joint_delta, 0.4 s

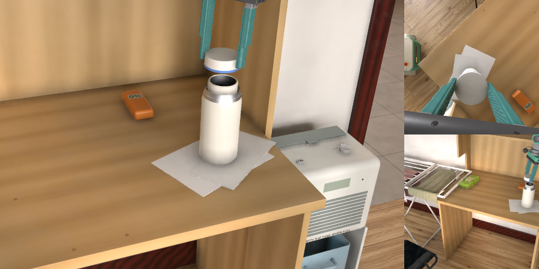R joints 49 92 -90 78 98 -86 -55, 736 -120 243, 2 13 -99, 99 -11 0, 69. Camera 393 863 683, 31 -80 -51, -92 -38 4

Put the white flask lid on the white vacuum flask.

R500493497494493503492490
